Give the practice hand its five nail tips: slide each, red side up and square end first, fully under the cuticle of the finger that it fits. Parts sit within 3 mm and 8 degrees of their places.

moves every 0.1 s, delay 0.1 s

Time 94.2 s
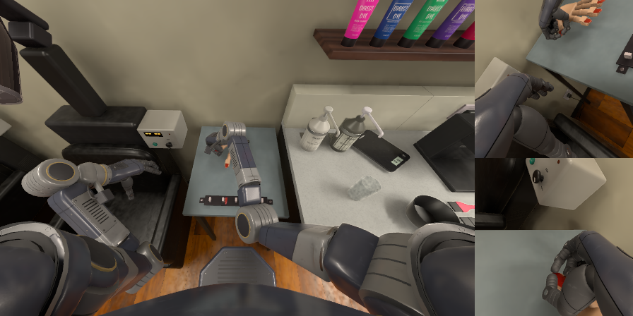C554 R474649368500600500428500569000t519535606i519554608m507544570r490541562l479540556e513611278 L418626315500600500447500415096t515512623i521394624m504394625r488393622l472396602e434630255 E500554

R514499512
R513500512
R511500509
R507500504
R504500501
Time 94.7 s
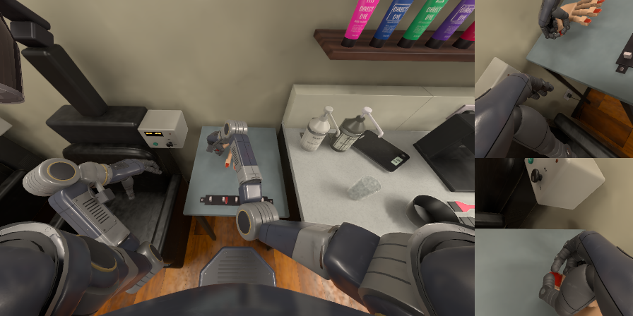C554 R475649369500600500428500569000t523534607i519554609m507544570r490541562l479540556e514611280 L418626316500600500447500415096t515512623i521394624m504394625r488393622l472396602e434630255 E500554

R502500499
hold
R503500499
hold
hold
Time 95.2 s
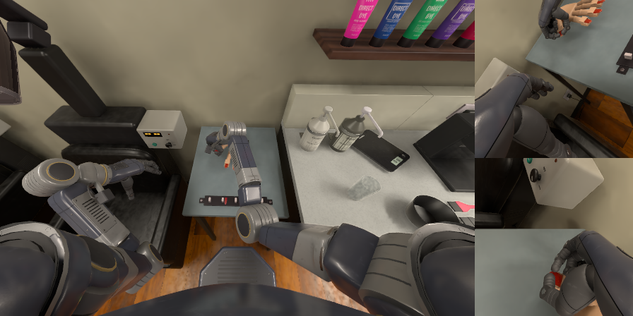C554 R474649368500600500428500570000t522534607i519555609m507544570r490541562l479540556e513612277 L418626315500600500447500415096t515512623i521394624m504394625r488393622l472396602e433630254 E500554

R501499499
hold
hold
hold
R501499499
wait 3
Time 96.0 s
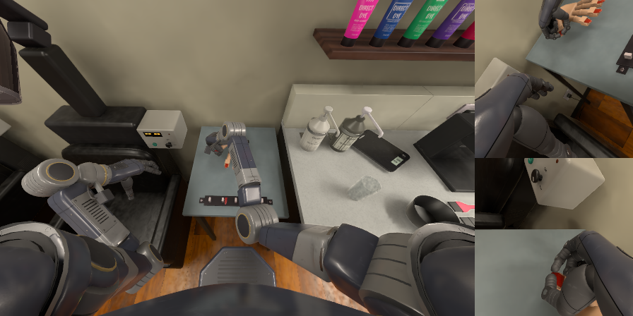C554 R474649367500600500428500570000t520535607i519554609m507544570r490541562l479540556e513612277 L418626315500600500447500415096t515512623i521394624m504394625r488393622l472396602e433630254 E500554

Ri501495497
R502499500t498502499i501497498r500500501l500500501
R503500501t497495501i499507499m500500502r500500502l500500502
Rt497489501i498517500r500499503
Rt496487500i497519500m500500502r500499503l500500502
R501500500t498489499m500500502r500500502
Rm500500502r500500501
Rl501499501
